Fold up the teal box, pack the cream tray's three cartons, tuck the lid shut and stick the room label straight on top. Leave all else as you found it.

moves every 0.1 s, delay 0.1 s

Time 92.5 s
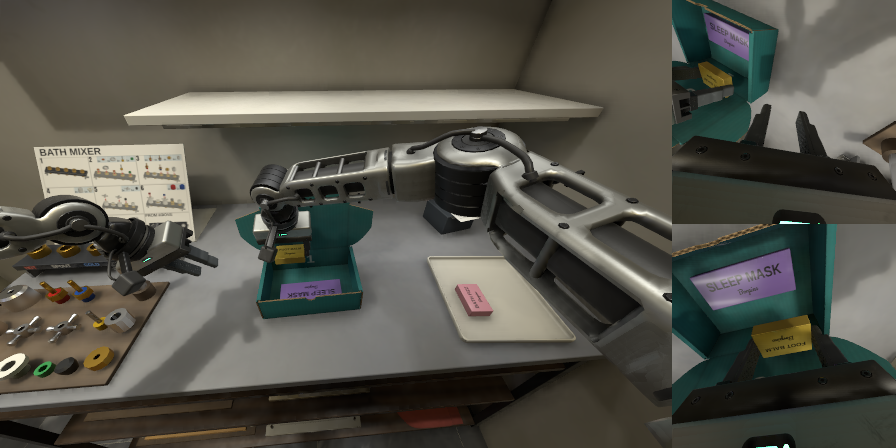C538 R470601342497597525401500489069e539530307 L430594325538585536412545487036e375527245 E492538

hold
hold
hold
R500517501
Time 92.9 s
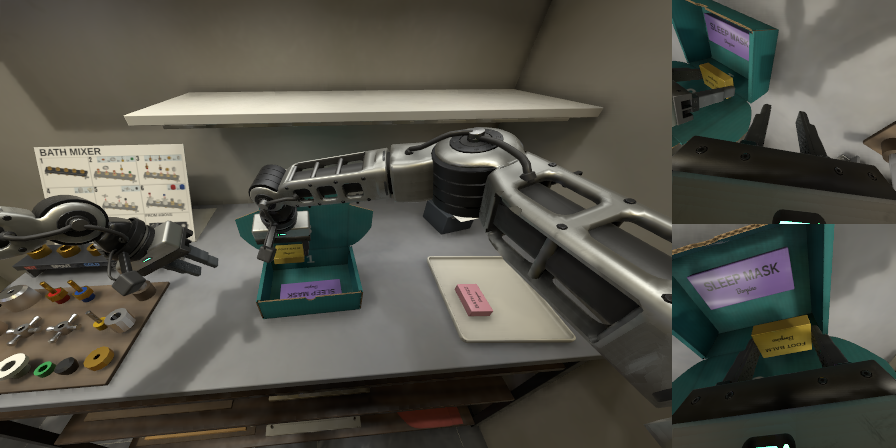C538 R470601342497597525401500488069e539530307 L430594325538585536412545487036e375527245 E492538

R500535500
R500543499
R500538500
R500529500
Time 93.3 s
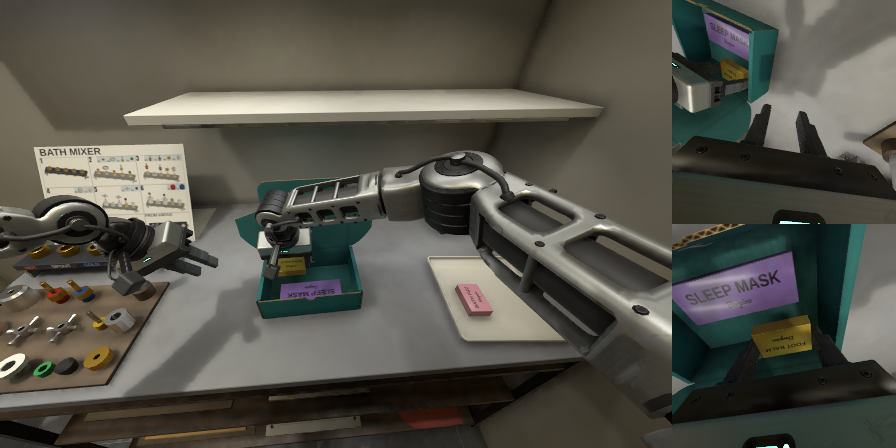C538 R470614342497597525401500488069e537537307 L430594325538585535412545487036e375527245 E492538

R500519500500500500508
R500509500
hold
hold
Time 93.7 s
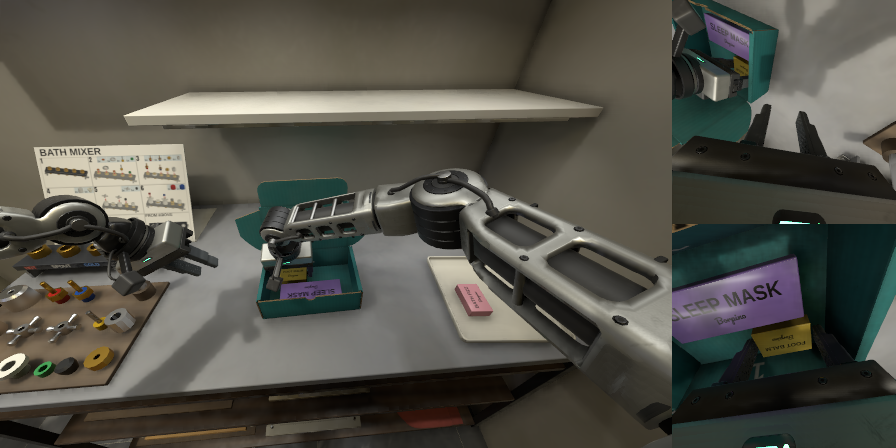C538 R470622343497597525401500489077e535542306 L430594325538585536412545487036e375527245 E492538

hold
R501482500
R500465500
R500456500
R504460499500501500503
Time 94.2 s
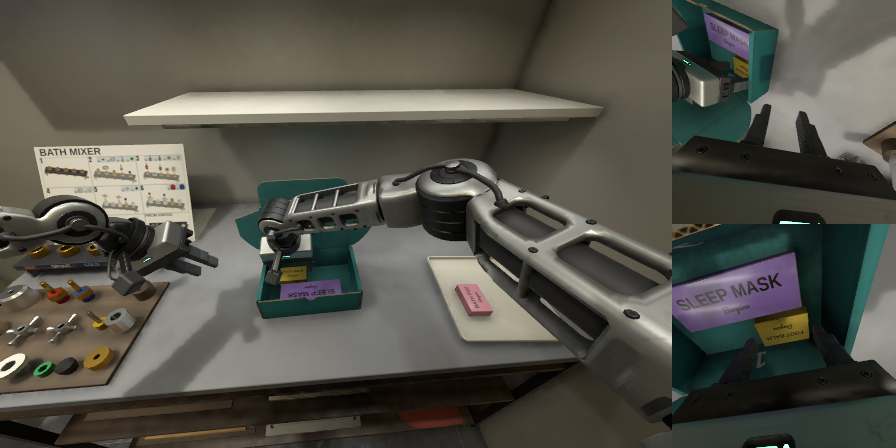C538 R470614343497597526401500489077e537538307 L430594325538585536412545487036e375527245 E492538

R523473497500506500500
R543488493500511500503
R554496491500513500500e547483502
R555497490500513500503e546484499
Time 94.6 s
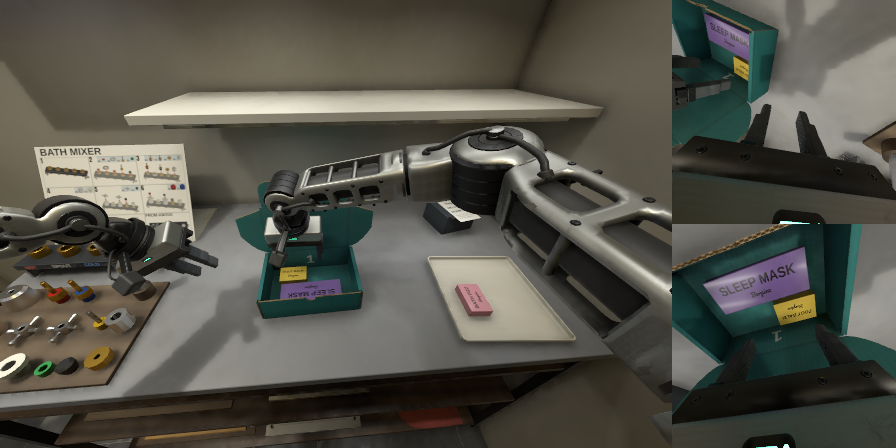C538 R480602341499597526400500497083e547530308 L430594325538585536412545488036e375527245 E492538

R554496490499514500500e546488496
R555496490499514500503e546492493
R555497491500513499500
R555497490500513499503
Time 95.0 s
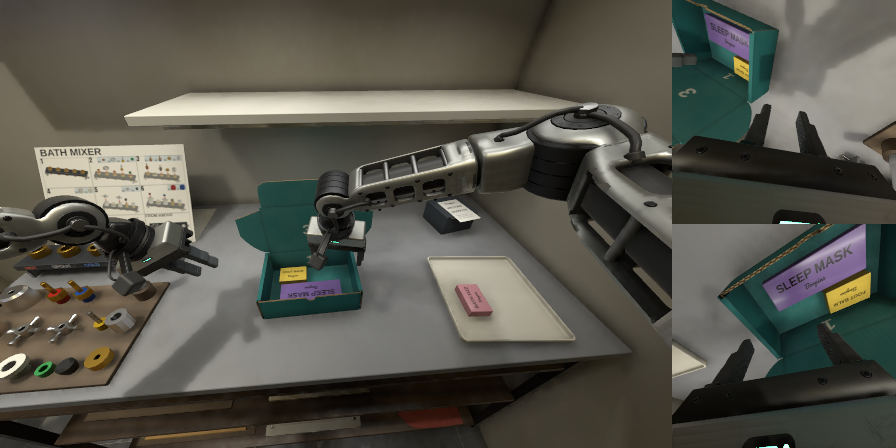C538 R503601337503597526401499516089e567524307 L430594325538585536412545488036e375527245 E492538

R554496491500514500500
R554497491499516500500
R551498492499522499500
R548500492500528499500
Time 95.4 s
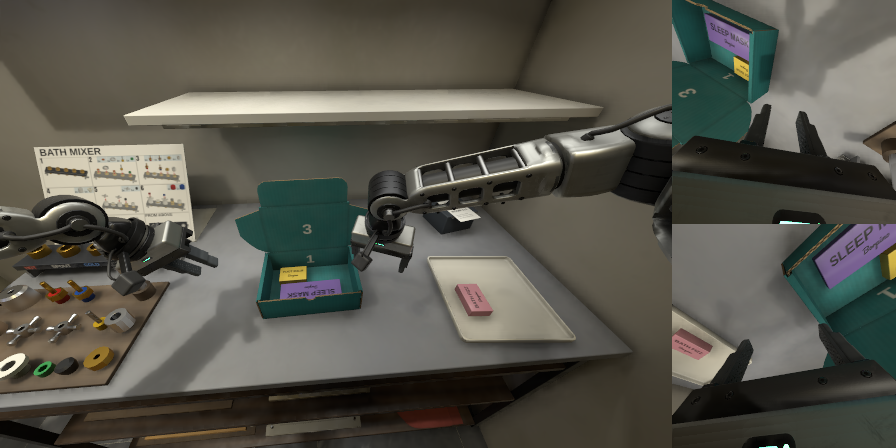C538 R526599333509597524407499537092e587522300 L430594325538585536412545488036e375527245 E492538

R547500493500531500500
R547500493500532500500
R547501492499532499500e523500482
R548503492499531499500
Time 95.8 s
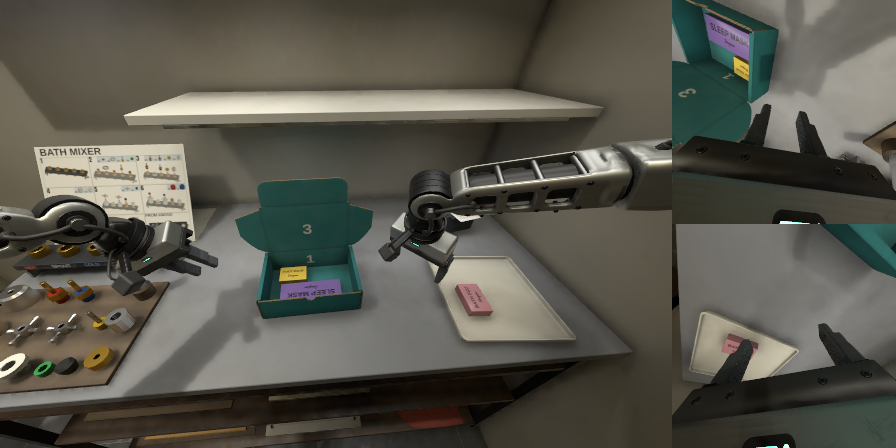C538 R547599330518597518431499573092e599524292 L430594325538585536412545488036e375527245 E492538

R551504492500530500500
R554505491500529500500
R554505491500529500500
R550505492500527499500
